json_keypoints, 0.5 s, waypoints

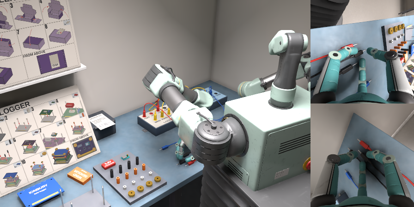R 486 -418 31, 15 -64 -75, -18 73 -66, 25, tips 0 -21 146, 18 10 147, -18 11 146. L 366 105 29, -36 56 -75, -41 63 66, 26, tips 0 21 146, 19 -11 147, -18 -10 146. Base. Camera -603 701 910, 78 -38 -49, -44 -90 0
{"right": {"points": [467.2, -340.5, 121.4, 489.9, -434.2, 46.4, 481.8, -401.3, 16.5], "thumb": [0.0, -20.8, 146.3], "index": [17.6, 10.2, 146.8], "middle": [-17.5, 10.7, 146.5]}, "left": {"points": [409.9, 38.7, 118.5, 356.9, 120.0, 44.2, 375.8, 90.9, 13.4], "thumb": [0.0, 21.2, 146.3], "index": [18.6, -10.7, 146.5], "middle": [-18.3, -10.3, 146.4]}, "base": [0.0, 0.0, 0.000]}

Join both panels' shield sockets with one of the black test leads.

{"right": {"points": [467.3, -341.3, 106.5, 490.2, -434.9, 31.5, 482.1, -402.0, 1.7], "thumb": [0.0, -20.9, 146.3], "index": [18.1, 11.1, 146.7], "middle": [-17.9, 10.2, 146.5]}, "left": {"points": [422.7, 41.9, 106.0, 369.9, 123.3, 31.6, 388.9, 94.0, 0.7], "thumb": [0.0, 20.6, 146.2], "index": [19.1, -10.3, 146.7], "middle": [-18.0, -10.1, 146.1]}}
